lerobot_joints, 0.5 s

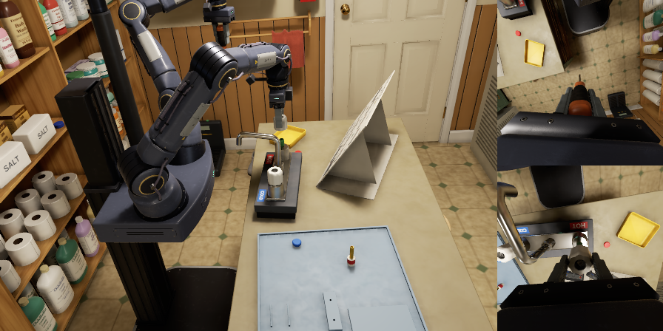R joints -35 52 22 74 -30 76 67, 412 145 211, 0 0 -100, 6 100 0, 45. L joints -23 -28 -38 89 -37 105 45, 189 490 381, 0 -1 -100, -94 34 -1, 29. Torso joints 574. Base. Camera 488 -1055 867, -13 81 -57, 99 10 -10
{"right_j1.pos": -35.2, "right_j2.pos": 52.2, "right_j3.pos": 21.5, "right_j4.pos": 73.6, "right_j5.pos": -30.2, "right_j6.pos": 75.6, "right_j7.pos": 67.4, "right_grip.pos": 41, "left_j1.pos": -22.6, "left_j2.pos": -27.9, "left_j3.pos": -37.9, "left_j4.pos": 89.1, "left_j5.pos": -37.3, "left_j6.pos": 104.8, "left_j7.pos": 45.1, "left_grip.pos": 26, "t1.pos": 574.3, "forward.pos": 0.0, "left.pos": 0.0, "turn_left.pos": 0.0}

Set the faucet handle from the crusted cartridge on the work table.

{"right_j1.pos": -35.5, "right_j2.pos": 50.8, "right_j3.pos": 23.6, "right_j4.pos": 69.5, "right_j5.pos": -30.1, "right_j6.pos": 81.6, "right_j7.pos": 66.8, "right_grip.pos": 32, "left_j1.pos": -22.6, "left_j2.pos": -27.9, "left_j3.pos": -37.9, "left_j4.pos": 89.3, "left_j5.pos": -37.3, "left_j6.pos": 104.6, "left_j7.pos": 45.1, "left_grip.pos": 0, "t1.pos": 575.2, "forward.pos": -0.1, "left.pos": 0.0, "turn_left.pos": 0.0}
